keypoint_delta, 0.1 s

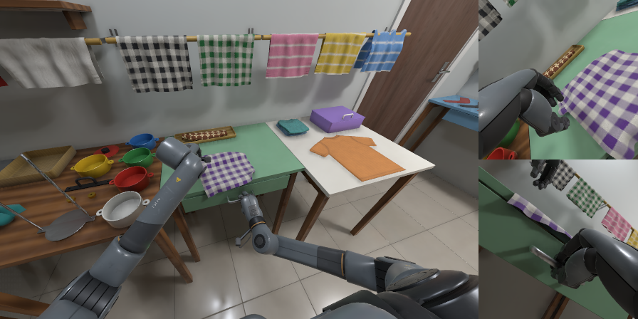R 10 615 450, -25 59 77, -15 -81 57, 0, tips 17 40 122, 24 51 124, 6 48 123, -13 42 57. L -174 441 495, -1 98 21, 7 21 -98, 31, tips 17 -23 123, 26 -71 124, 6 -71 124, -13 -40 66. Base. Head -17 40. Camera 1318, 0 64 76, 100 0 0

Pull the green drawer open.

R502495494502502498502503498t504524489i499485493m500492496r500499500 L500499499501501495500499504t500500500i500500500m500500500r500500500 B500500500
